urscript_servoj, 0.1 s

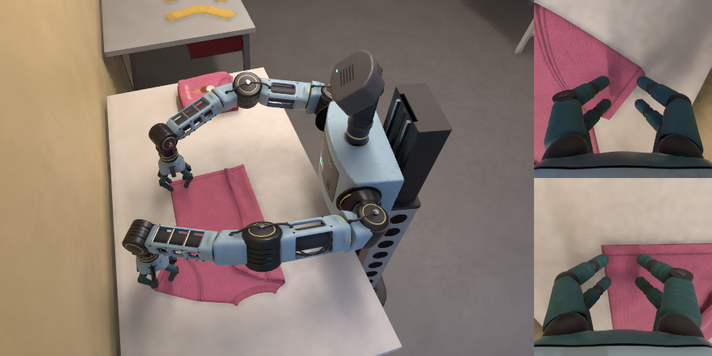R joints 101 13 -113 52 -68 81 24, 605 -117 31, 0 1 -100, -98 -19 0, 36, tips 18 -26 131, 19 26 131, -19 26 131, -19 -26 131. L joints 102 17 -121 40 -61 82 30, 636 221 32, 0 0 -100, 98 20 0, 35, tips 19 26 131, 19 -26 131, -19 -25 131, -19 26 131. Torso joints 557. Base. Camera 366 703 1057, -5 -62 -78, -100 9 0
servoj([1.7700, 0.2222, -1.9678, 0.9008, -1.1912, 1.4186, 0.4164]) # right
rq_move(174) # right
set_thumb([0.018, -0.026, 0.131]) # right
set_index([0.019, 0.026, 0.131]) # right
set_middle([-0.019, 0.026, 0.131]) # right
set_ring([-0.019, -0.026, 0.131]) # right
servoj([1.7754, 0.2915, -2.1135, 0.6995, -1.0729, 1.4227, 0.5165]) # left
rq_move(175) # left
set_thumb([0.019, 0.026, 0.131]) # left
set_index([0.019, -0.026, 0.131]) # left
set_middle([-0.019, -0.025, 0.131]) # left
set_ring([-0.019, 0.026, 0.131]) # left
set_torso([0.557])
set_base([0.000, 0.000, 0.0000])

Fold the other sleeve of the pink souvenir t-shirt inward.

servoj([1.7556, 0.2230, -1.9719, 0.9013, -1.1970, 1.4028, 0.4160]) # right
rq_move(173) # right
set_thumb([0.018, -0.025, 0.131]) # right
set_ring([-0.019, -0.025, 0.131]) # right
servoj([1.7498, 0.2737, -2.1126, 0.6616, -1.0745, 1.4146, 0.5009]) # left
set_ring([-0.019, 0.025, 0.131]) # left
set_base([0.000, 0.000, 0.0001])
